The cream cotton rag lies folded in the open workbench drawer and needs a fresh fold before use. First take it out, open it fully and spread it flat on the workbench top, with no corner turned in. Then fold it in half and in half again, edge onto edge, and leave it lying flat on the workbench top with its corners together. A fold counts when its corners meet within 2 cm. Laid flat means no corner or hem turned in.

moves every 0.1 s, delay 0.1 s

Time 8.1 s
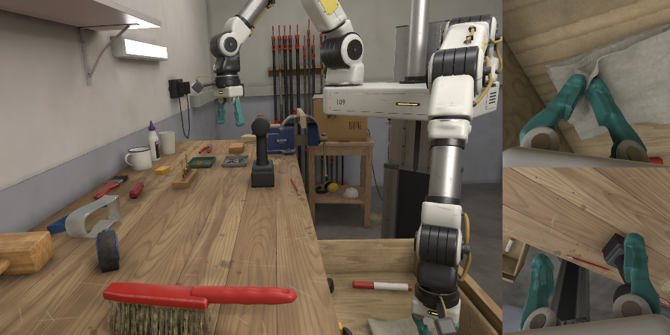C515 R489538497500600500434500575072e542436527 L581629390502600498416503554002e599509425

L500478501
L500482501
hold
L501497501
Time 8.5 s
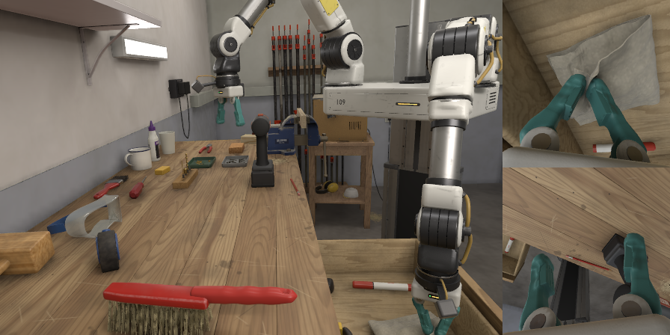C515 R489538497500600500434500575072e542436527 L581621390502600498416503554002e598501424

hold
hold
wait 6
L500492500
L500482500
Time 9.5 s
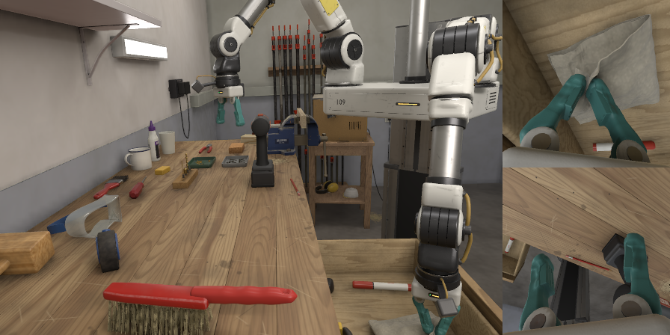C515 R489538497500600500434500575072e542436527 L581621390503600499416503554002e598500424

L500468501
L501458501
L500449502
L498446504501500500500
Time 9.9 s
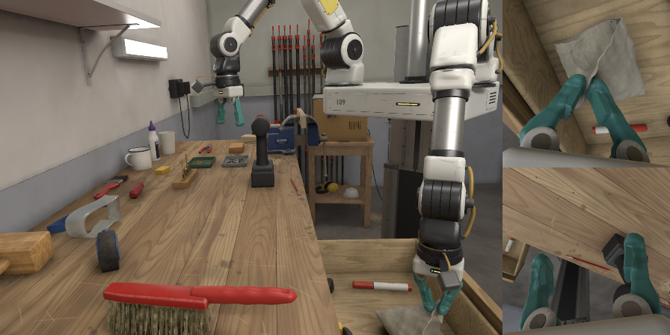C515 R489538497500600500434500575072e542436527 L581607390502600498416503554002e598488423

L495444507
L493445509501500501500
L491446511
L489446514
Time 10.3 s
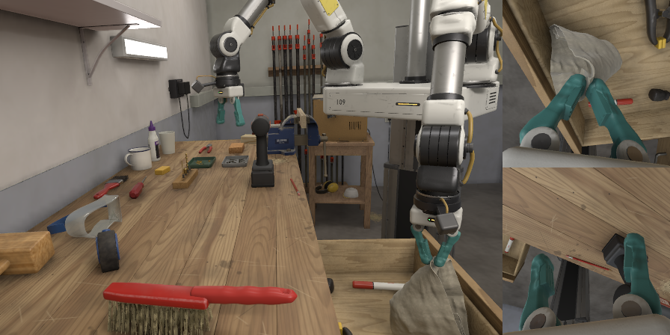C515 R489538497500600500434500575072e542437527 L579585393501600499416502554002e599468428

L488447515
L488448515501500500500
L488450514
L489454513
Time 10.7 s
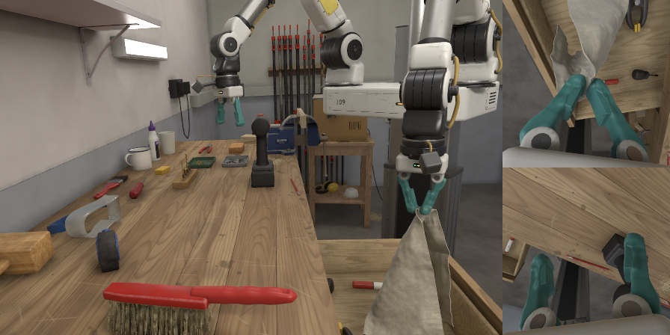C515 R489538497500600500434500575072e542437527 L573564398500600499416501554002e601452437

L492465510
L495477507501500500500
L498488504
hold
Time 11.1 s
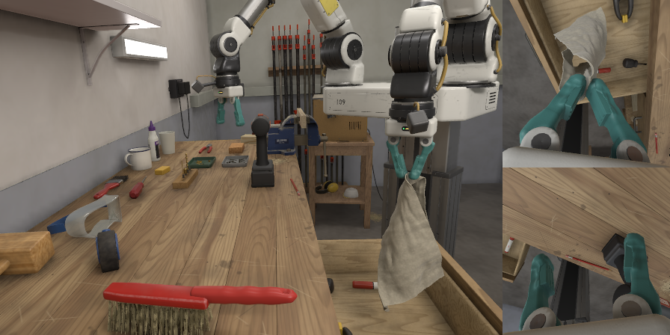C515 R489538498500600500434500575072e542437527 L570551402500600500416501554002e604443445

hold
hold
hold
hold
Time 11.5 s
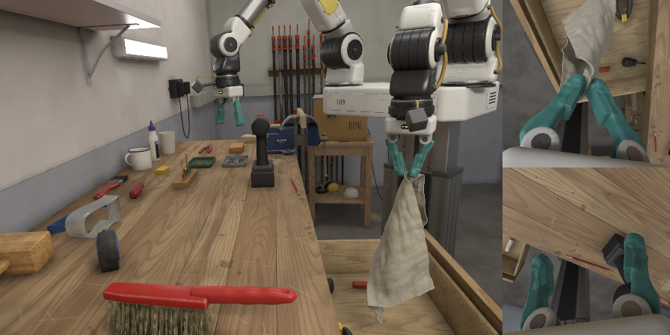C515 R489538497500600500434500575072e542437527 L570551402500600500416500554002e604443445

hold
hold
hold
hold
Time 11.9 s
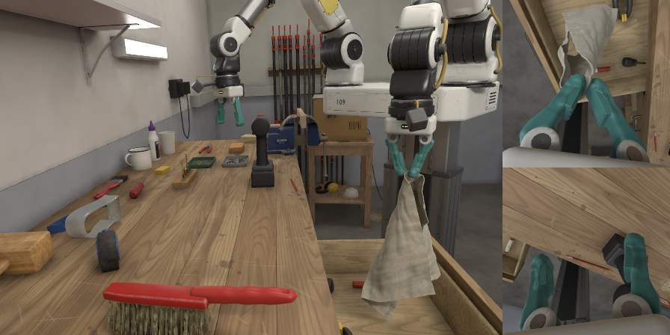C515 R489538497500600500434500575072e542437527 L570551402500600500416500554002e604443445

hold
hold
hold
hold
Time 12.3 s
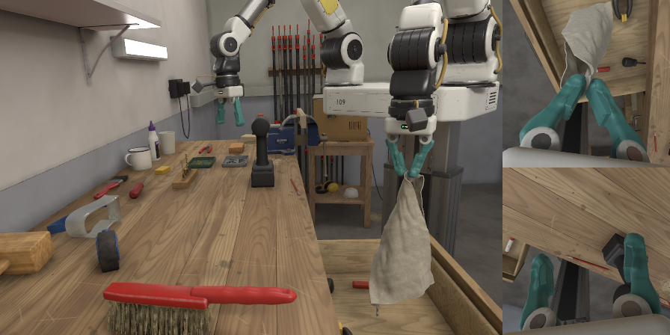C515 R489538497500600500434500575072e542437527 L570551402500600500416500554002e604443445

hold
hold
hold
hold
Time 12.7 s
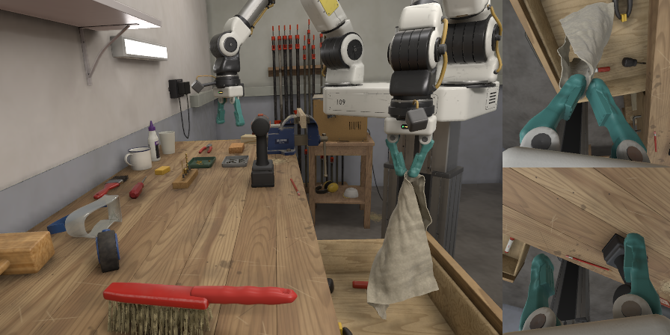C515 R489538497500600500434500575072e542437527 L570551402500600500416500554002e604443445

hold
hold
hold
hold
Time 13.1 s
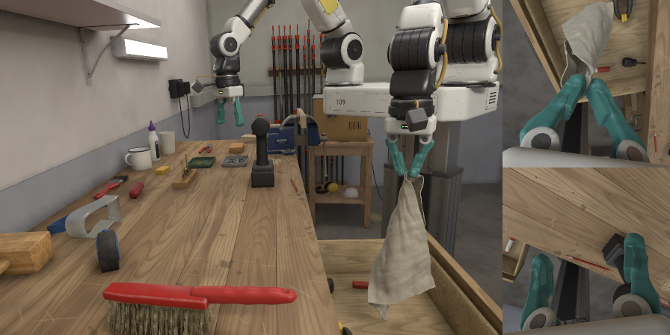C515 R489538497500600500434500575072e542437527 L570551402500600500416500554002e604443445

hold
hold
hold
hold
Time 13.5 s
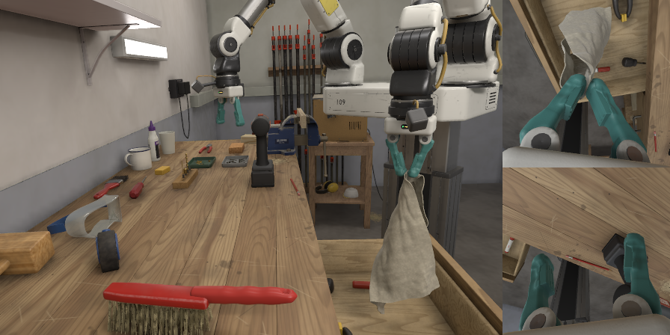C515 R489538497500600500434500575072e542437527 L570551402500600500416500554002e604443445

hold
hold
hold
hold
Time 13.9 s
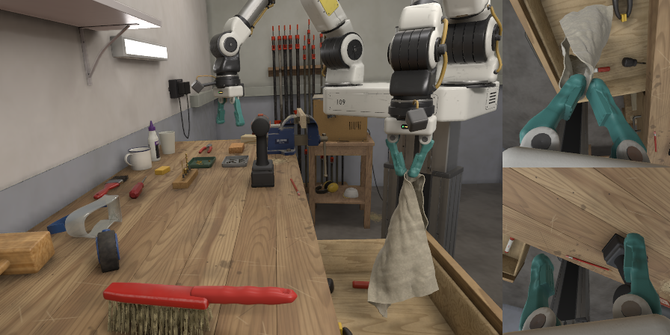C515 R489538497500600500434500575072e542437527 L570551402500600500416500554002e604443445

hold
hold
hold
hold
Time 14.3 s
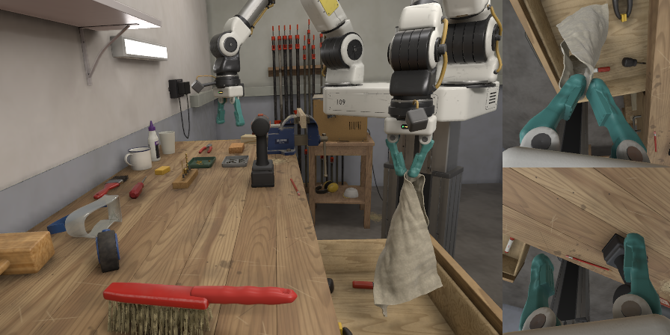C515 R489538497500600500434500575072e542437527 L570551402500600500416500554002e604443445

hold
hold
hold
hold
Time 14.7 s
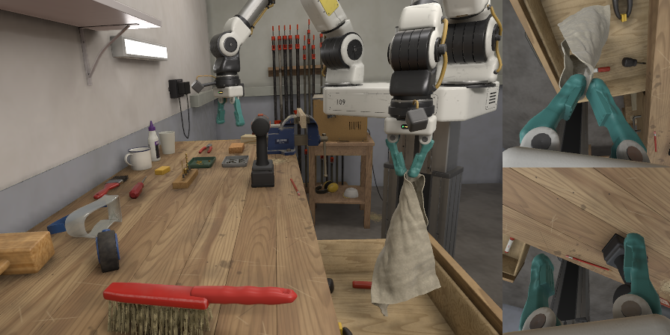C515 R489538497500600500434500575072e542437527 L570551402500600500416500554002e604443445

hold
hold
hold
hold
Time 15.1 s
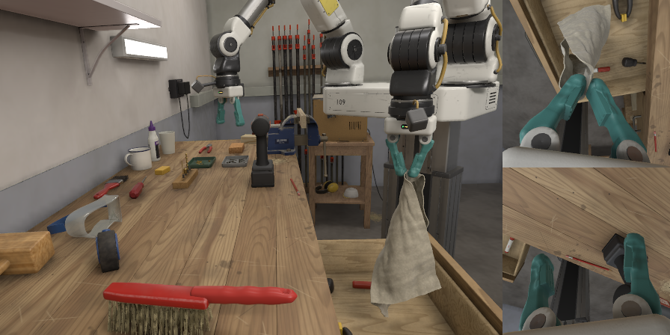C515 R489538497500600500434500575072e542437527 L570551402500600500416500554002e604443445

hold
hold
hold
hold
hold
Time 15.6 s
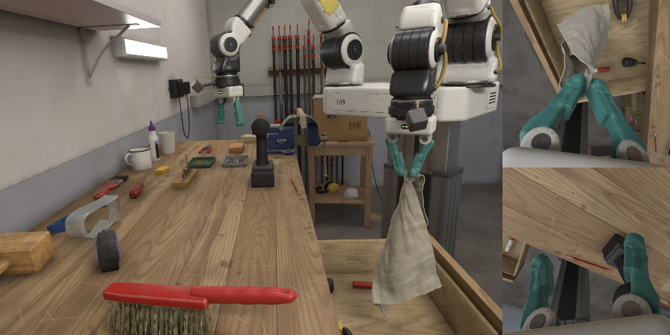C515 R489538497500600500434500575072e542437527 L570551402500600500416500554002e604443445

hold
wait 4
R500498502 L496504505
R498497504 L491510511
R494496506 L483519519
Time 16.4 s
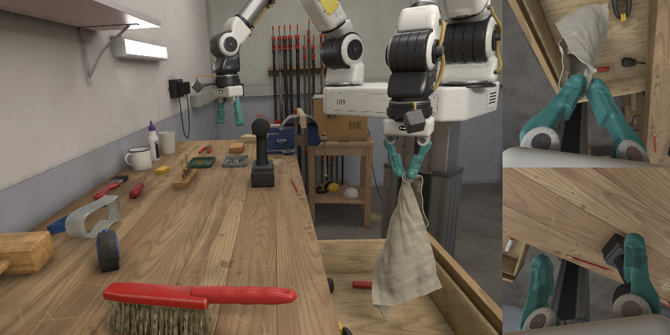C515 R488538498500600500434500575072e542436527 L569552403500600500416500554002e603443445

R492495509 L476527526
R490494510 L471532531500500501500
R490494511 L470533533
R490494511 L469534533
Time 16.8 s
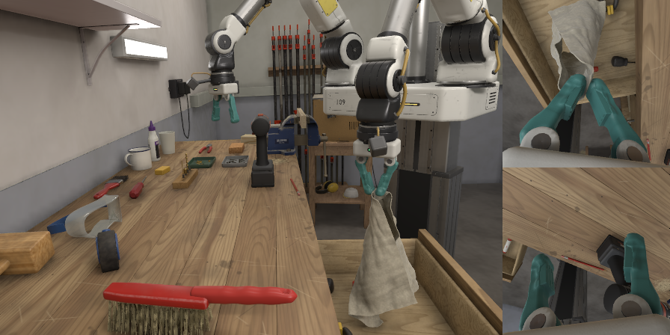C515 R484536501500600500434500575072e541437528 L558564413500600500416500554002e595449446

R491494512 L469533533
R493497515 L469531533
R494500518 L468528532
R497504521 L467524531
